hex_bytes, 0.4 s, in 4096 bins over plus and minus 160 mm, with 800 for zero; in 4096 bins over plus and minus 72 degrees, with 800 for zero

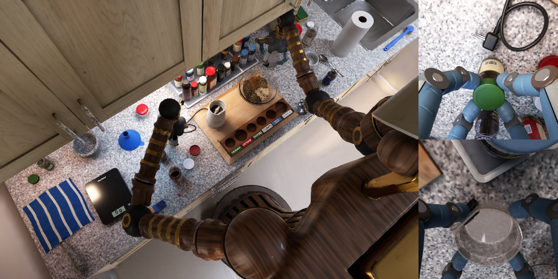R 389 1294 955, 0 100 0, 63 0 78, 78, tips 0 -47 179, 50 0 178, 0 51 178, -51 0 179. L -137 1221 461, -8 100 3, 93 6 36, 36, tips 0 29 178, 28 0 179, 0 -27 179, -28 0 179. Base. Camera 1333, 3 94 34, 100 -3 0

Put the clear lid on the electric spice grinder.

800800800800800800AD180080080080080080080080080080080080080168C6D68338777FCE43800800800800800800800800800800800800800800800
